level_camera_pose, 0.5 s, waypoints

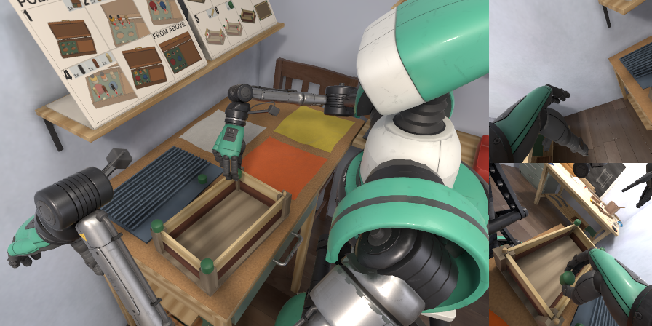R -27 646 715, 3 100 -2, -33 -1 -95, 20, tips 15 29 124, 24 65 126, 6 63 125, -10 43 56, -22 42 51. L -288 474 316, 0 100 0, 94 0 -33, 96, tips 15 12 123, 21 -106 124, 4 -106 125, -13 -107 122, -28 -104 102. Base. Camera 1585, 0 65 76, 100 0 0
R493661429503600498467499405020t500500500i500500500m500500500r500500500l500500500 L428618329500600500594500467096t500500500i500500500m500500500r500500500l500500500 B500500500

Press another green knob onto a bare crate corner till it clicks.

R512661423509599496486497401006t503517495i498488496m500496498 L428619329500600500594500467096 B501500500
